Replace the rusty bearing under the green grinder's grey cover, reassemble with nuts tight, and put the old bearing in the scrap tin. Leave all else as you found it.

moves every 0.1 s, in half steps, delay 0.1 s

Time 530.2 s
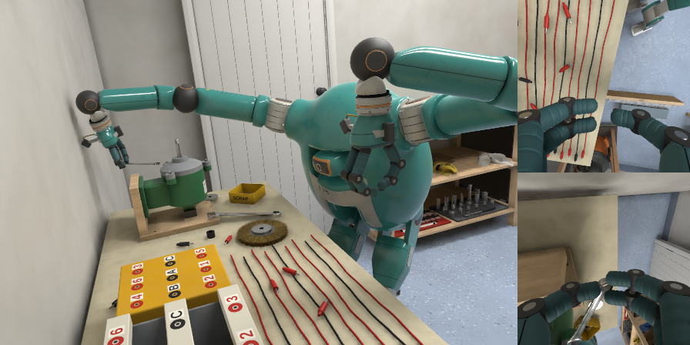C517 R380576554518594529476476594004t500488629i512511631m488508631e436530570 L546569412500600500591500542013t500516630i512485631m488485631e618532412

R529506490506504483500e499502477
R524502495
R516500499501500494500
R514502501
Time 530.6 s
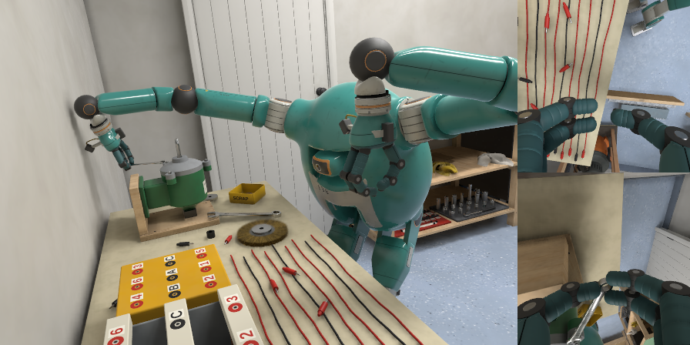C517 R385577553525592531476475594004t500488629i512510631m488508631e436530569 L546569412500600500591500542013t500516630i512485631m488485631e618532412

R513502499t500507496i500493496m500492495
R508500500t500506497i500494497m500494496
hold
hold
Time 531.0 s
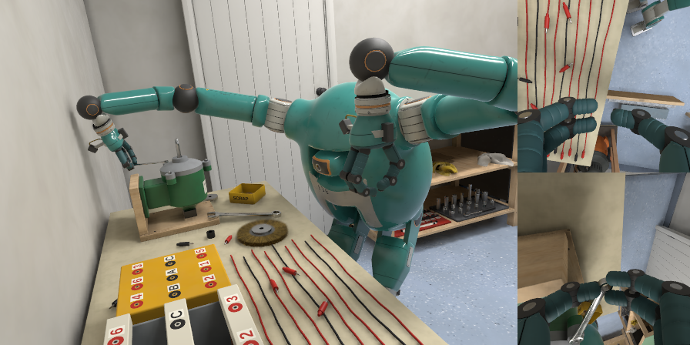C517 R387577553526591531476475594004t500488629i512511631m488508631e436529571 L546569412500600500591500542013t500516630i512485631m488485631e618532412

hold
R504502501
R505504503500502500500
R507502514500514500500
R509498526500526500500
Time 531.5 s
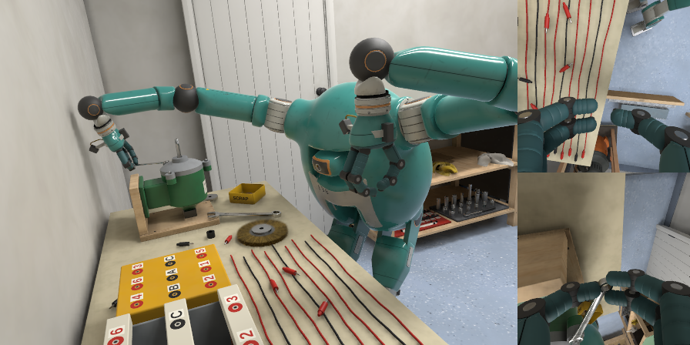C517 R388578554527591530480475595004t500488629i512511631m488508631e437530573 L546569412500600500591500542013t500516630i512485631m488485631e618532412

R512498533500532500500
R513500533500532500500
R514500531500532500500m500493496
R516500530500532500500
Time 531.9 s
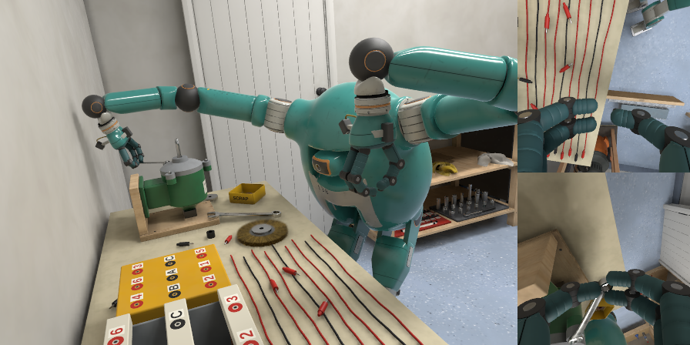C517 R390578562534591523503475597004t500488629i512511631m488508631e437530581 L546569412500600500591500542013t500516630i512485631m488485631e618532412

R518500530500530500500
R521500529500530500500i500493496
R521500527500532500500i500493497
R521500525500530500500
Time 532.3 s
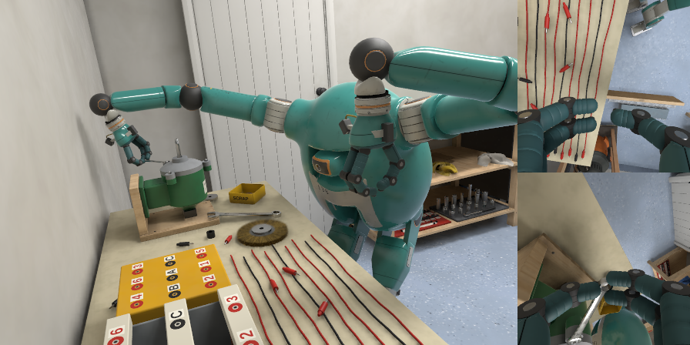C517 R394578567538591515522475594004t500488629i512511631m488508631e439530588 L546569412500600500591500542013t500516630i512485631m488485631e618532412

R513500515500518500500
hold
R500500500
R500500500500500500500
R502498502500502500500i500493496
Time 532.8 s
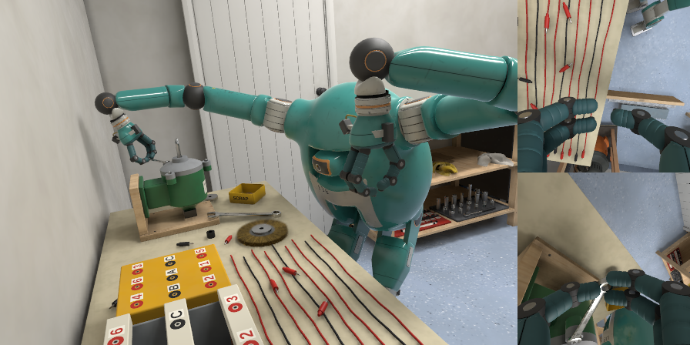C517 R396578569539591511533475591004t500488629i512511631m488507632e441530594 L546569412500600500591500542013t500516630i512485631m488485631e618532412

R510498510500514500500
R521500519500524500500
R526500522500530502500
R528500522500532502500
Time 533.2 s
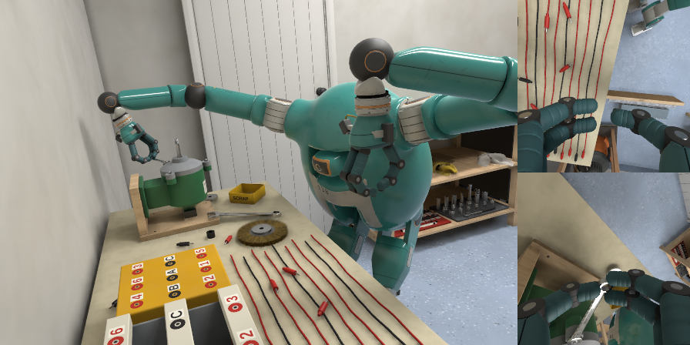C517 R399578572540591506544475586004t500488629i512511631m488507632e444531601 L546569412500600500591500542013t500516630i512485631m488485631e618532412

R528500520500532500500
R527500518500528498500m500493495
R518500512500518500500t500508496i500492496m500492495
Ri500491495m500492494
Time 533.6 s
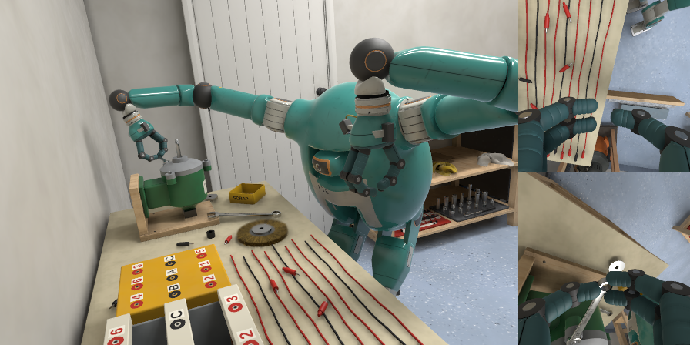C517 R405578575540592497562475575004t500488629i512511631m488507632e448532610 L546569412500600500591500542013t500516630i512485631m488485631e618532412

hold
hold
R491500496500490498500t500509495
R483498492500482498500
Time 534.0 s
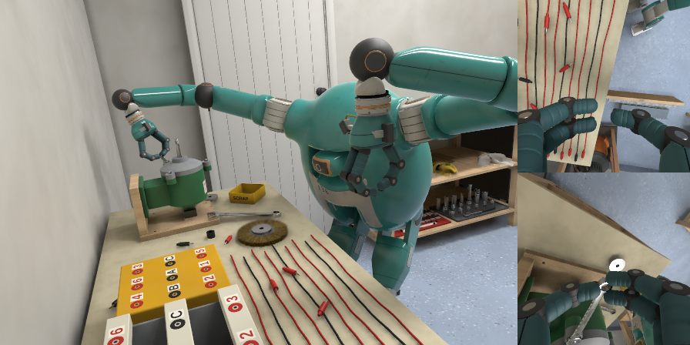C517 R405578575540592497562475574004t500488629i512510631m488507631e448532609 L546569412500600500591500542013t500516630i512485631m488485631e618532412

R487500493t500507496i500492496m500493495
Rt500505498i500494497m500494496
R500500500498498502500
hold
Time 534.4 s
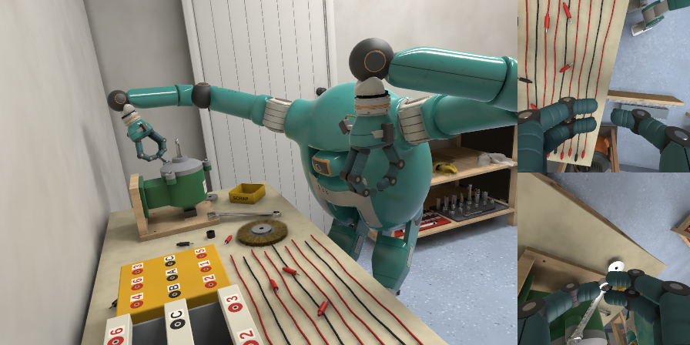C517 R403578574540591500557475578004t500488629i512511631m488507632e447532606 L546569412500600500591500542013t500516630i512485631m488485631e618532412

R500500500500500500500t500506497
Ri500493496m500493495
R498498502m500494495
R495498505
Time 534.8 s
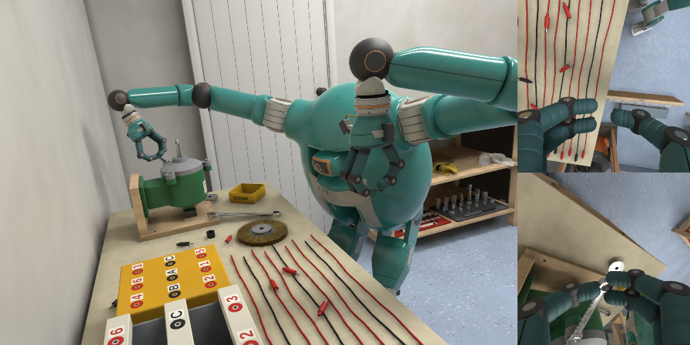C517 R403578574540592500557475579004t500488629i512511631m488507632e447532606 L546569412500600500591500542013t500516630i512485631m488485631e618532412

R495498505
R497498505m500494496
R497498505
R494500507
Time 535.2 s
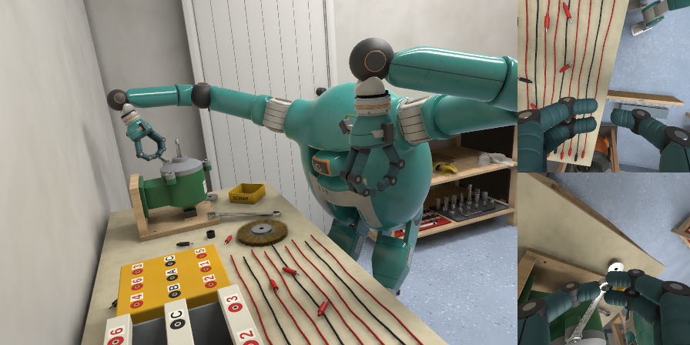C517 R402577576540592500557475579004t500488629i512511631m488507631e446532606 L546569412500600500591500542013t500516630i512485631m488485631e618532412

R490500510
R485498515t500507496i500492496m500493495
R482496519t500506497i500493496e497490485
R482496517500498500500m500494495e495486483
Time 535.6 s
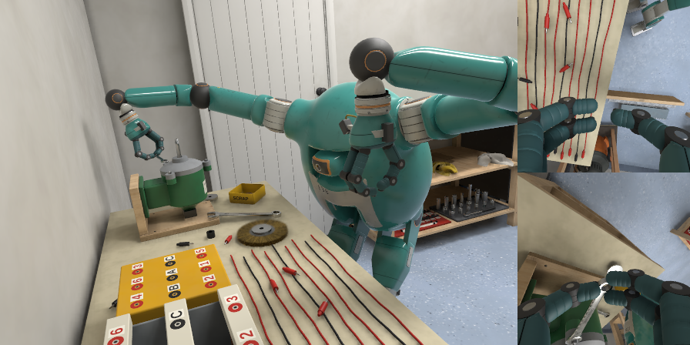C517 R400577578540591500557475579004t500488629i512511631m488507632e446532605 L546569412500600500591500542013t500516630i512485631m488485631e618532412

R480496498498484500500i500494497e488484467
R476500477498472500500
R474500466500466500500
R473500464500464500500
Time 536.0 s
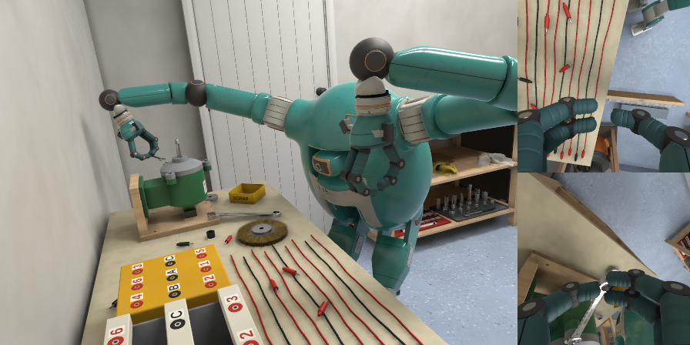C517 R394577576540591506542476588004t500488629i512511631m488508631e442528594 L546569412500600500591500542013t500516630i512485631m488485631e618532412

R473500464500464500500
R473500464500464500500
R473500464500464500500
R475500462500466500500
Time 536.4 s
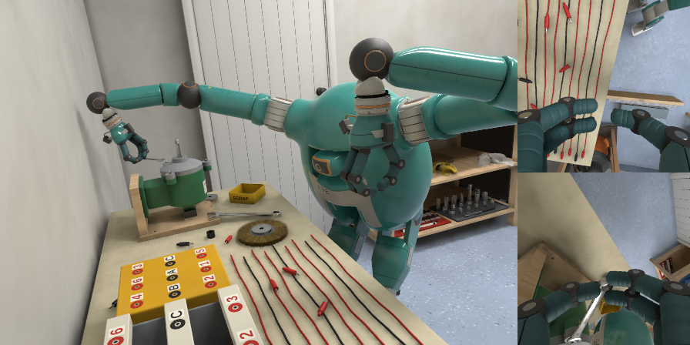C517 R388577568537591516517476596004t500488629i512511631m488508631e438528580 L546569412500600500591500542013t500516630i512485631m488485631e618532412

R478500461500466500500
R480500459500464500500
R484500458500464500500
R487500456500466500500
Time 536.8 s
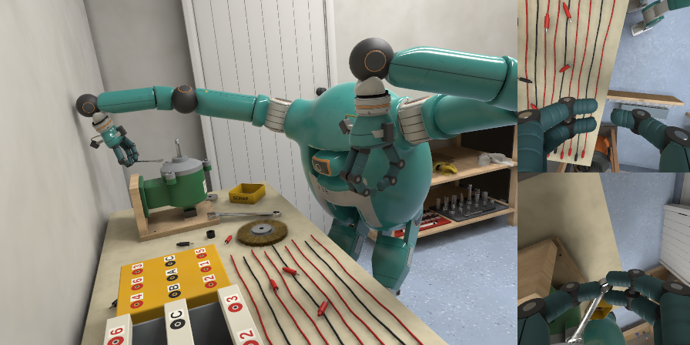C517 R384577561533591525494476597004t500488629i512511631m488508631e436530570 L546569412500600500591500542013t500516630i512485631m488485631e618532412

R485500456500466500500
R483500454500464500500
R484500450500464500500
R485500436503460496500t500507496i500493496m500493495
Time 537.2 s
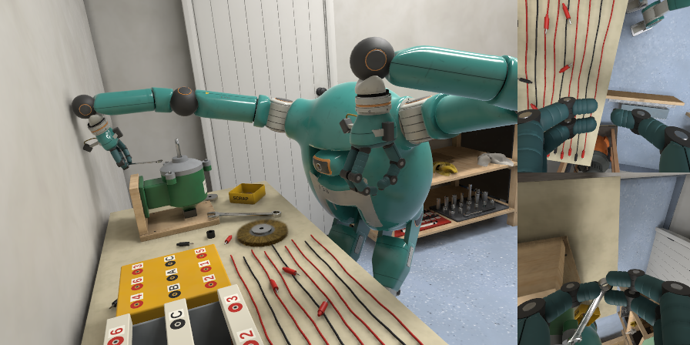C517 R382577554524593529474478594004t500488629i512511631m488508631e436531562 L547568413500600500591500542013t500516630i512485631m488485631e618532412

R494504499505500497500i500492496 B500500500
hold
R498498500
hold
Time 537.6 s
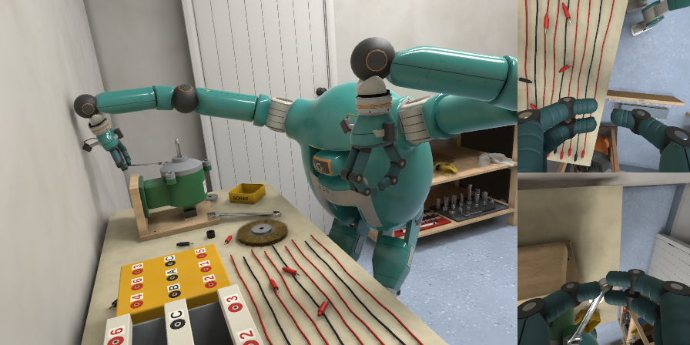C517 R381578554521593529474477594004t500488628i512511631m488508631e437530565 L547569413500600500591500542013t500516630i512485631m488485631e618532412

hold
R501498496
R502500498
R504500499
R506500499
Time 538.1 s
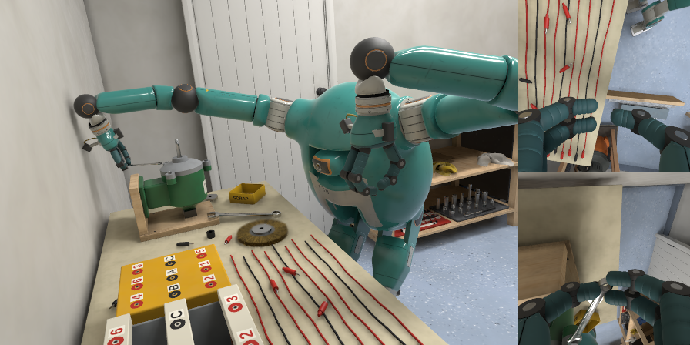C517 R381578554521593529474477594004t500488628i512511631m488508631e437529566 L547569413500600500591500542013t500516630i512485631m488485631e618532412

hold
R508502502
R511508508501500496500t500508495i500491495m500491494
R515514517496498497500t500507496i500492496m500493495
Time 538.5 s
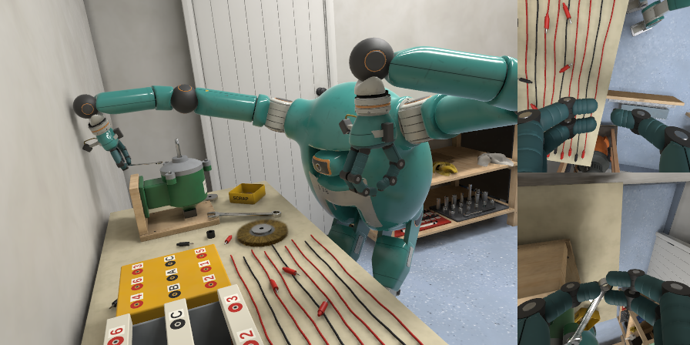C517 R382578554523593530474477594004t500488628i512511631m488508631e437529566 L546569412500600500591500542013t500516630i512485631m488485631e618532412

R519536526492494498500t500506497i500494496m500494496
R525566528490492500500i500492496m500493496
R529582528487492501500t500507497i500489494
R529588528487492503500t500508496m500492495
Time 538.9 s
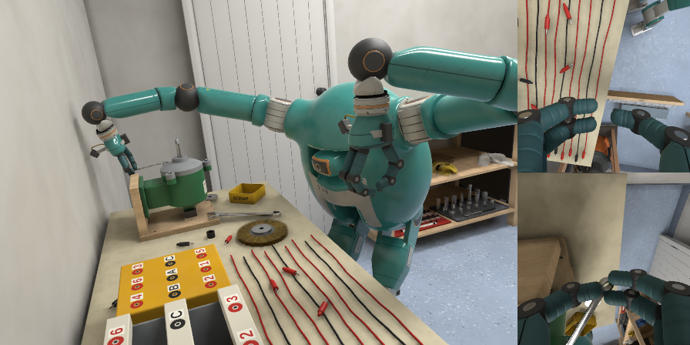C517 R385586559522594526470481594004t500489628i512513632m488507631e437530579 L546569412500600500591500542013t500516630i512485631m488485631e618532412

R525590530487492501500
R522590531487494501500m500492495
R519590526487494501500e512510539
R514592519489496502500
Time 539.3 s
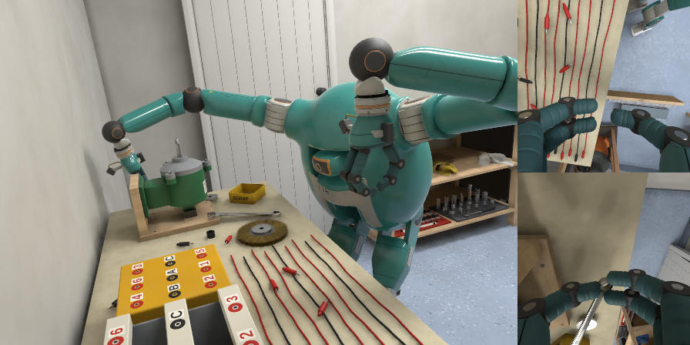C517 R390605565519596519465489593004t500488628i512512631m488507631e440534593 L546569412500600500591500542013t500516630i512485631m488485631e618532412

R508566510494498501500
R503530505
hold
Rt500505498i500492496m500495497
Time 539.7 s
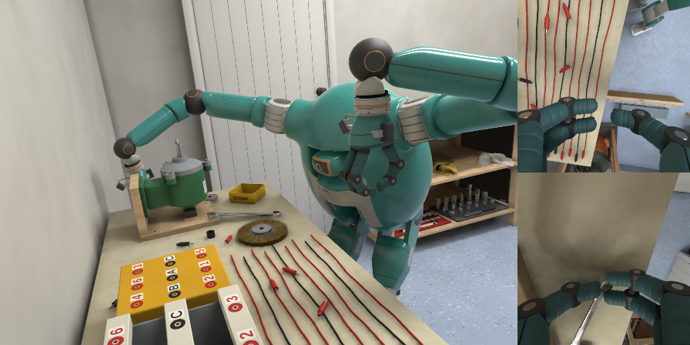C517 R392619568518597515463493593004t500488628i512512631m488507631e440536596 L546569412500600500591500542013t500516630i512485631m488485631e618532412

hold
hold
R496506497497500504500t500506497
R493514496496500507500
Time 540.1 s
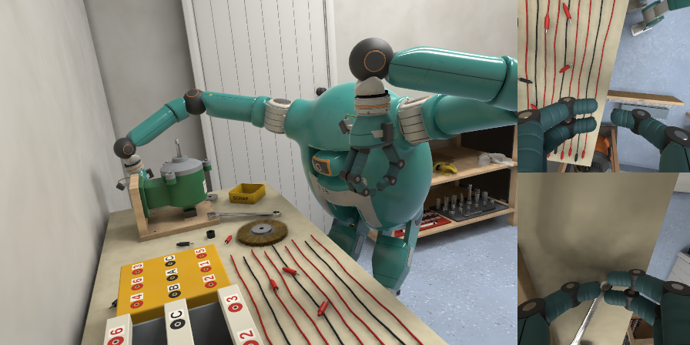C517 R392619567518597514463493593004t500488629i512511631m488507632e440536596 L546569412500600500591500542013t500516630i512485631m488485631e618532412

R494514499
R498512500
hold
hold
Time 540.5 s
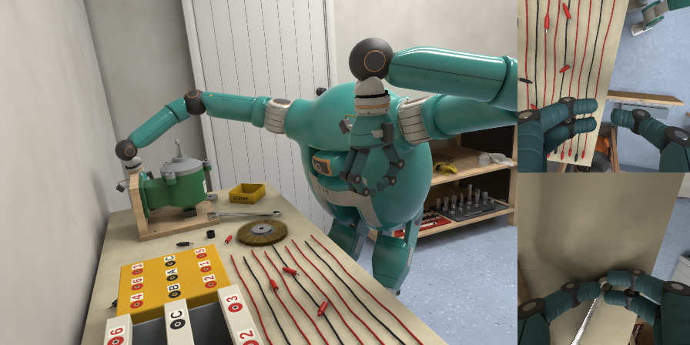C517 R391622567515598513464493593004t500488629i512512631m488507632e440536596 L546569412500600500591500542013t500516630i512485631m488485631e618532412

Rt500505498i500494497m500496497
Rt500502499i500498499m500499499
Rt500499500i500501500m500501500
Rt500498500i500502500m500502500
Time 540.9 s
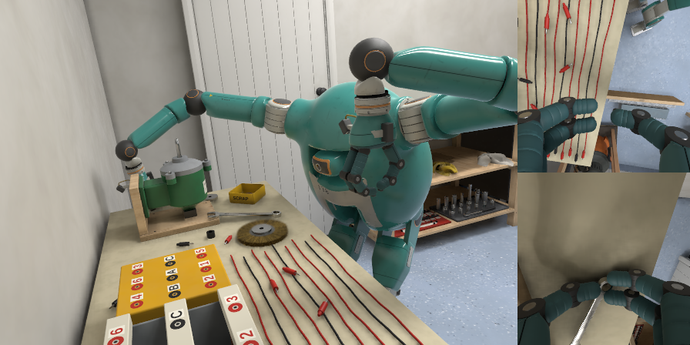C517 R391622567515598513464493593004t500488629i512512631m488507632e440536596 L546569412500600500591500542013t500516630i512485631m488485631e618532412

Rt500496500i500503500m500504500
Rt500496500i500505501m500505500
Rt500491500i500509500m500513499
Rt500494500i500510500m500510499
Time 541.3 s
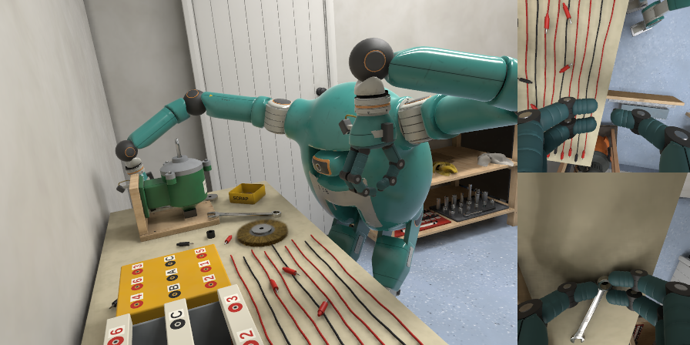C517 R391622567515598513464493593011t500485629i512514631m488511632e440536596 L546569412500600500591500542013t500516630i512485631m488485631e618532412

Rt500497501i500509500m500507499
Ri500503500
Ri500499500
Ri500497500
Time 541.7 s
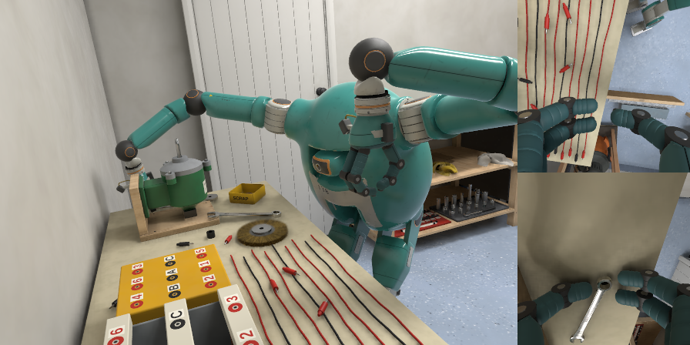C517 R391622567515598513464493593025t500479630i512523631m488520631e440536596 L546569412500600500591500542013t500516630i512485631m488485631e618532412

Ri500497500
Rm500499500
hold
R500498500
R500486500
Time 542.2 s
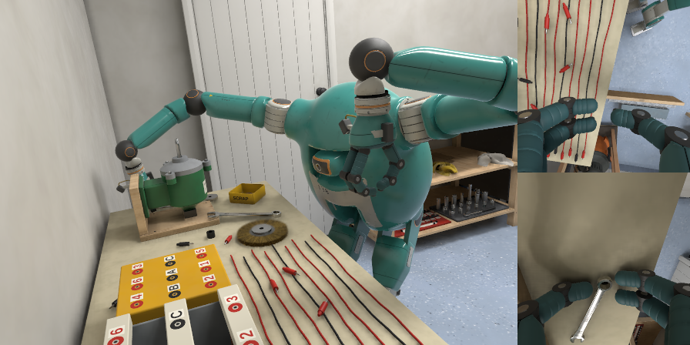C517 R391622567515598513464493593023t500480630i512520630m488519631e440536596 L546569412500600500591500542013t500516630i512485631m488485631e618532412

R500470500
R500460500
R500458500
R500474500
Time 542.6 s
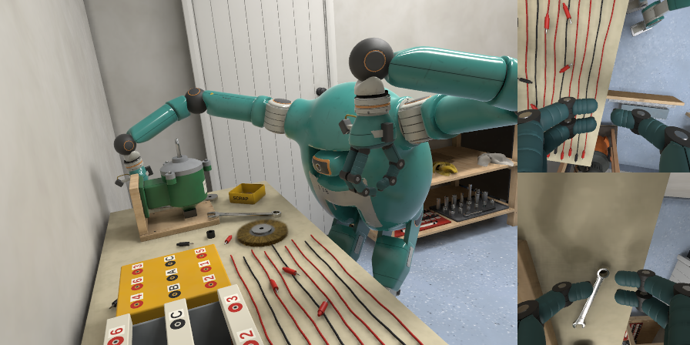C517 R391615567515598513463493593023t500480630i512520630m488519631e441535597 L546569412500600500591500542013t500516630i512485631m488485631e618532412

hold
hold
hold
R500500500
R502500500492500509500
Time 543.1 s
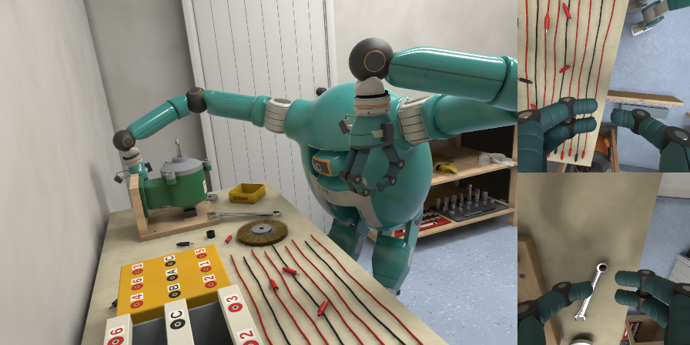C517 R391613567515598513464493593023t500480630i512520630m488519631e442535598 L546569412500600500591500542013t500516630i512485631m488485631e618532412

R504500503478502526500
R505498503476504528500
R504496501487502516500
hold
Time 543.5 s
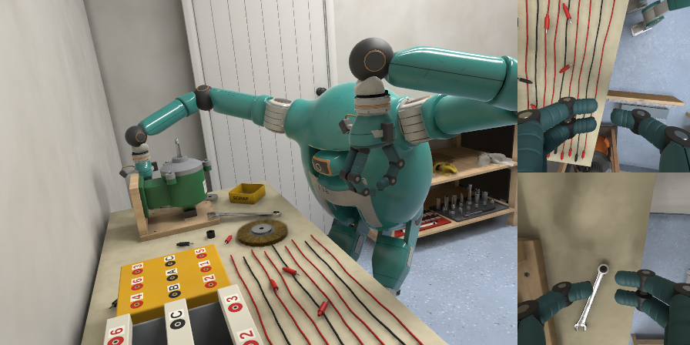C517 R391613567500600501466500594023t500480630i512520630m488519631e447534609 L546569413500600500591500542013t500516630i512485631m488485631e618532412

hold
hold
R500500498 B500500499
R502500488 B500498496
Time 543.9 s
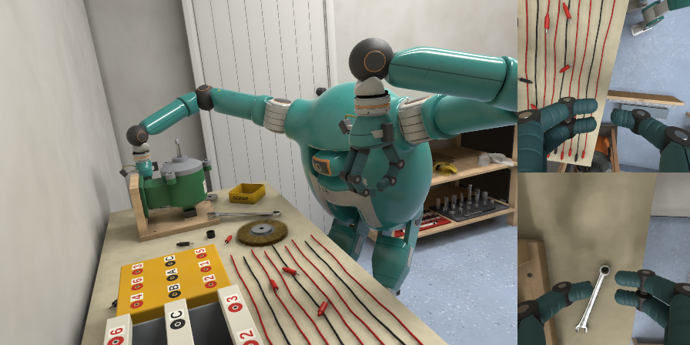C517 R391613567500600500465500594023t500480630i512520630m488519631e448534610 L546569412500600500591500542013t500516630i512485631m488485631e618532412

R503502476500498500500 B499497493
R503502468500496500500 B499495490
R503500458500494500500 B499493487
R505500448500494500500 B498492484
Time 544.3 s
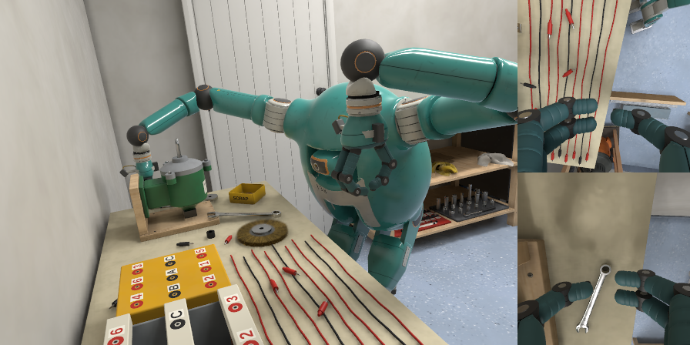C517 R391613567499600500466500594023t500480630i512520630m488519631e447534612 L541569415500600500592500539013t500516630i512485631m488485631e613532412

R504502440498494500500 B498491482
R508500434498492500500 B498490480
R506500430500492500500e478494457 B497490479
R506502430500492500500e479488453 B497490478
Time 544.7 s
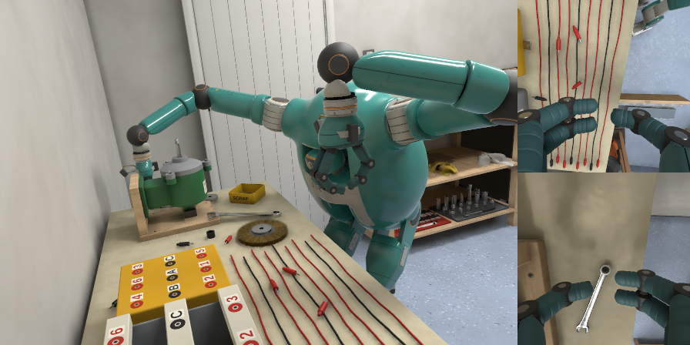C517 R391613567500600500466500594023t500480630i512520630m488519631e444534614 L532569420500600500594500535013t500516630i512485631m488485631e605532413

R509498428500490500500e479492453 B497489478
R508498430500492500500 B498489478
R506502434500492500500 B498490480
R504500440500492500500 B498491481
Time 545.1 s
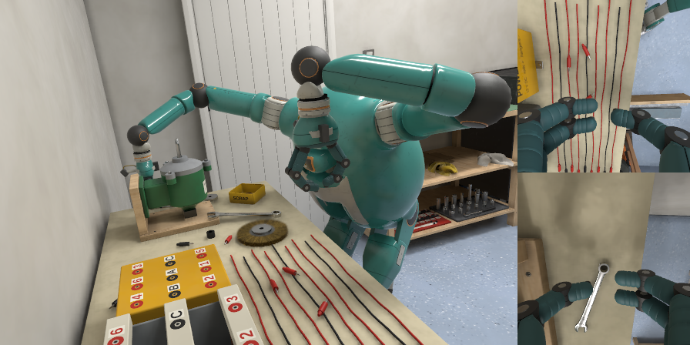C517 R391613568500600500466500594023t500480630i512520630m488519631e442532617 L522569427500600500596500528013t500516630i512485631m488485631e594532415

R505500446500494500500 B498492483
R505500456500496500500 B498494486
R503500464500496500500 B498495490
R503500474 B499496493
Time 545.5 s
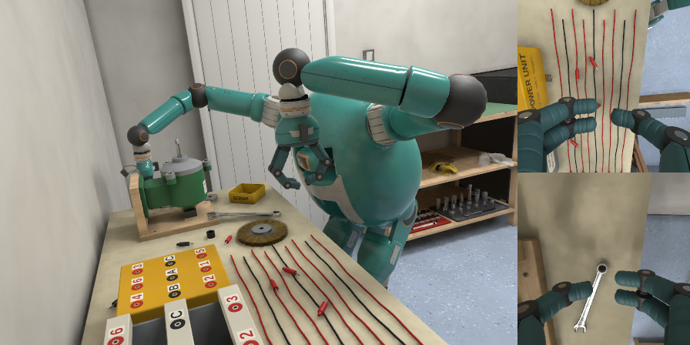C517 R392613568500600500467500594023t500480630i512520630m488519631e440532619 L514569432500600500597500524013t500516630i512485631m488485631e585532417

R501500486500498500500 B500498496
R499500494 B500499498
R501500494 B500499498
R502500492 B500499497
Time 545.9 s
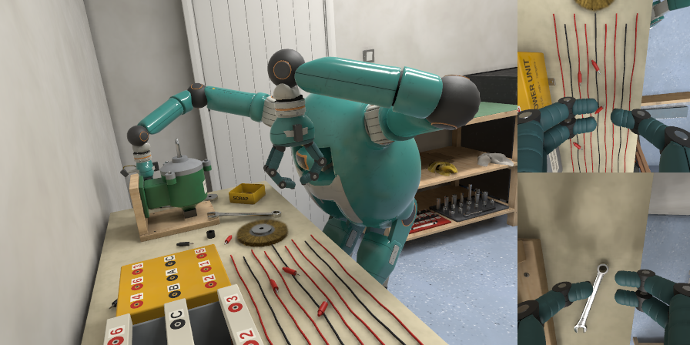C517 R392613568500600500467500594023t500480630i512520630m488519631e440532619 L512569433500600500597500522013t500516630i512485631m488485631e583532418

R501500486498498500500 B499498496
R500500480 B499497494
R501500476500496500500 B499496493
R502500472 B499496491
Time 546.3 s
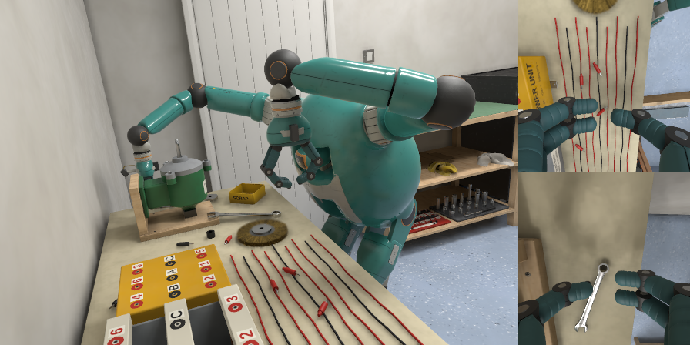C517 R392613568500600500466500594023t500480630i512520630m488519631e439532620 L510569436500600500598500521013t500516630i512485631m488485631e580532419

R503500468500496500500 B499495490
R506500462500496500500 B499495489
R504500460500494500500e492492468 B499494488
R503500456500494500500e491492463 B498493486
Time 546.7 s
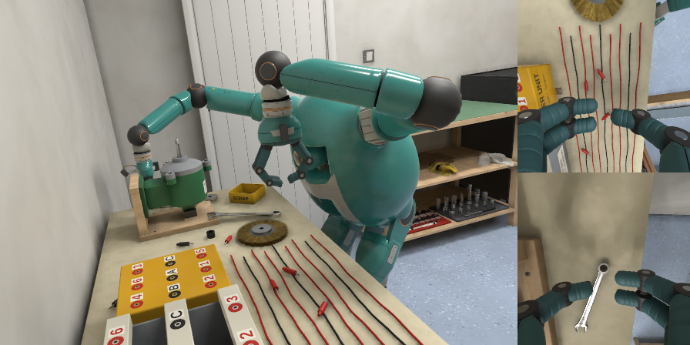C517 R392613567500600500467500594023t500480630i512520630m488519631e439533621 L506569439500600500598500518013t500516630i512485631m488485631e576532420

R504500452500494500500e489500463 B498493485
R506502452500494500500 B498493485
R505500448500494500500 B498492485
R504498444500494500500 B498492484
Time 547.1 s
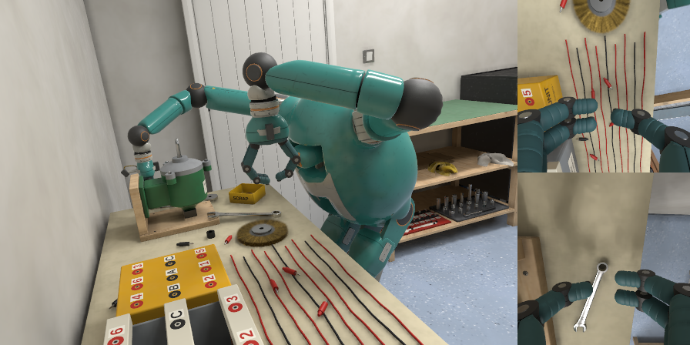C517 R392613568500600500466500594023t500480630i512520630m488519631e438532621 L499569445500600500599500514013t500516630i512485631m488485631e569532423

R505500444500494500500 B498492483
R505500444500494502500 B498492482
R506500442500492500500 B498491482
R504502442500492500500 B498491482
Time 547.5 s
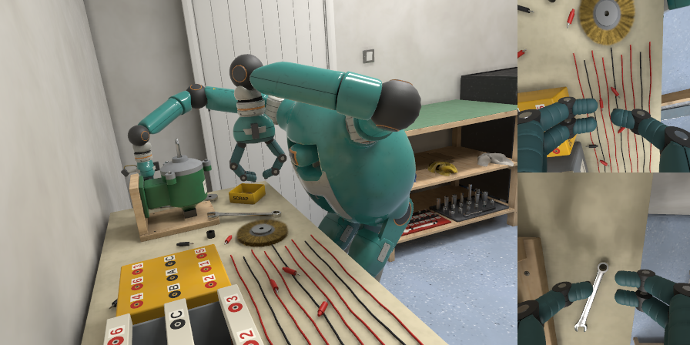C517 R392613568500600500467500594023t500480630i512520630m488519631e438533622 L492569452500600500600500508013t500516630i512485631m488485631e561532426

R505502444498494500500e493502456 B498491483
R505500444498494500500e495500456 B498492483
R505498444500494500500e495502454 B498492483
R505500446500494500500e494504452 B498492483
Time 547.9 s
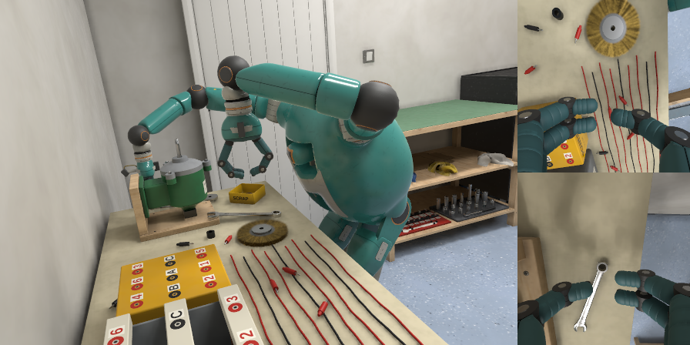C517 R392613568500600500467500594023t500480630i512520630m488519631e438534622 L485569460500600500600500502013t500516630i512485631m488485631e550532431

R503498447500494502500e494506458 B498492484
R504500450500494502500e496506460 B498493485
R505502454500494500500 B499493486
R503500456500494500500 B499493487
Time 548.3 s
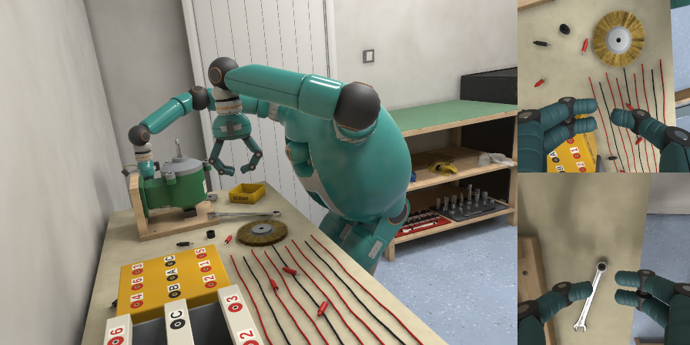C517 R392613568500600500467500594023t500480630i512520630m488519631e439535622 L479569467500600500600500498013t500516630i512485631m488485631e543532435

R502500460500494500500 B499494487
R503500464500496500500 B498495488
R503500468500496500500 B498495490
R504500472 B499496492
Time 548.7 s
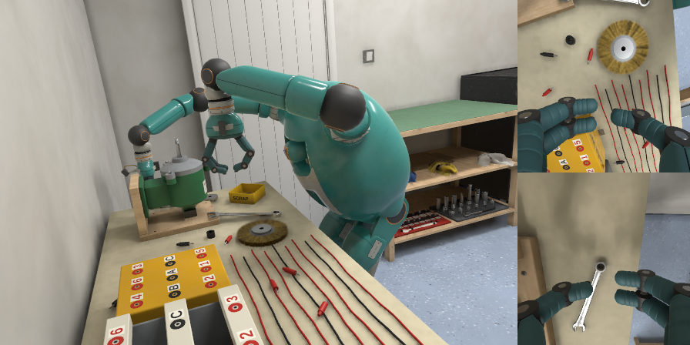C517 R392613569500600500467500594023t500480630i512520630m488519631e440537622 L475569473500600500600500494013t500516630i512485631m488485631e538532439

R501500478500498500500 B500496493
R500502482 B500497494
R501502486500498500500 B499498496
R502500490 B499499497
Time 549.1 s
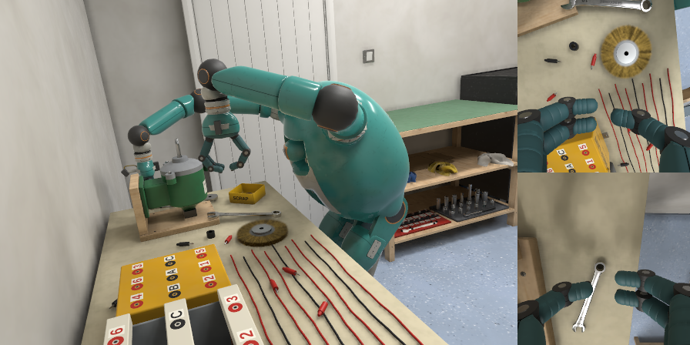C517 R392613569500600500468500595023t500480630i512520630m488519631e441538622 L473569475500600500600500492013t500516630i512485631m488485631e536532440

R501498494
hold
hold
hold
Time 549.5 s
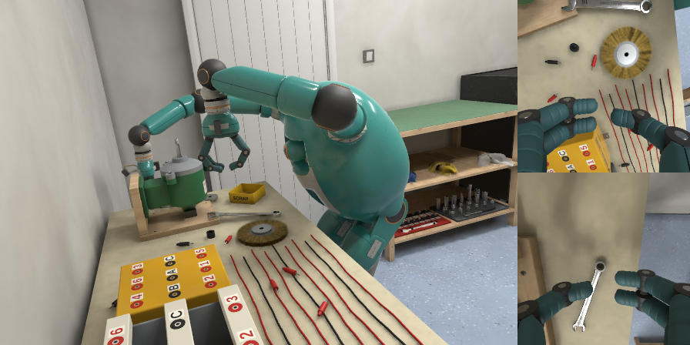C517 R392613569500600500467500595023t500480630i512520630m488519631e441538622 L473569476500600500600500492013t500516630i512485631m488485631e535532440

hold
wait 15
R499514496500498500500
R496530491500494500500
R494536489500492500500
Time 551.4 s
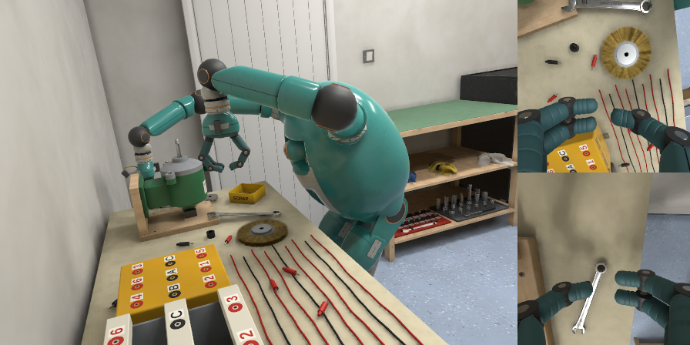C517 R392615568500600500466500594023t500480630i512520630m488519631e441539622 L473569476500600500600500492013t500516630i512485631m488485631e535532440

R496534491500494500500
R499526496
R500516500
R500510500
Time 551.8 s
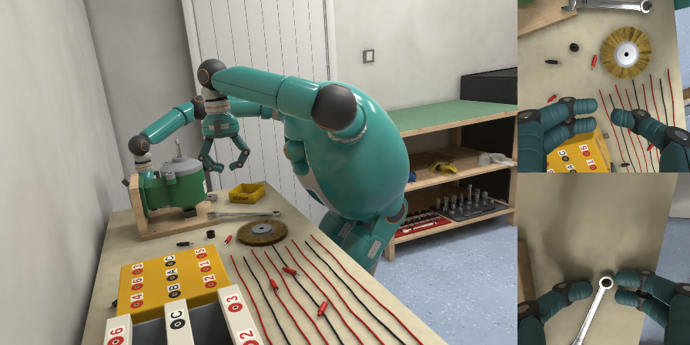C517 R391622567500600500463500593023t500480630i512520630m488519631e440544619 L473569476500600500600500492013t500516630i512485631m488485631e535532440

R500510500
hold
hold
Rt500499500m500501500
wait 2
R498504502t500499501
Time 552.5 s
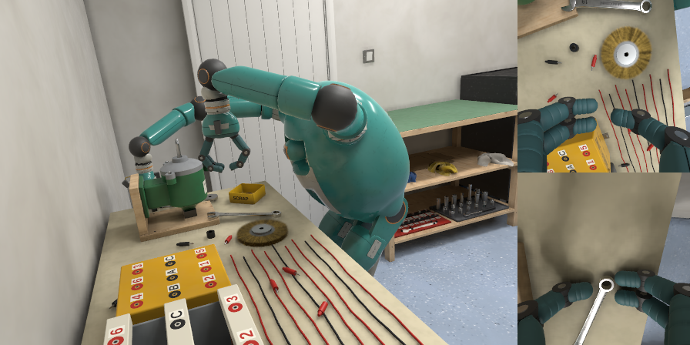C517 R391622567500600500463500593023t500480629i512520630m488519630e440545619 L473569476500600500600500492013t500516630i512485631m488485631e535532440

R496504501i500500501m500501501
hold
R498506502
Rt500503501i500496501m500497501
Rt500505500m500495500
